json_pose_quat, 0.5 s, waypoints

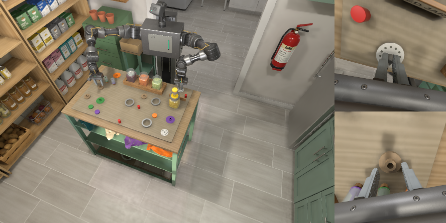R 534 -460 63, 0 0 -100, 11 -99 0, 46. L 404 248 43, 0 0 -100, -4 -100 0, 11. Base. Camera 1609 432 1341, -58 -15 -80, -24 97 -1
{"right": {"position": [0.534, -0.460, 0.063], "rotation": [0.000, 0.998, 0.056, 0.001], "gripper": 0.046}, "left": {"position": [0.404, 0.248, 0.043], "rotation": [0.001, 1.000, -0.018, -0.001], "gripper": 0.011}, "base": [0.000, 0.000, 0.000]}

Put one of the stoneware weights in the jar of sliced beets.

{"left": {"position": [0.410, 0.206, 0.144], "rotation": [0.001, 1.000, -0.014, 0.000], "gripper": 0.008}}
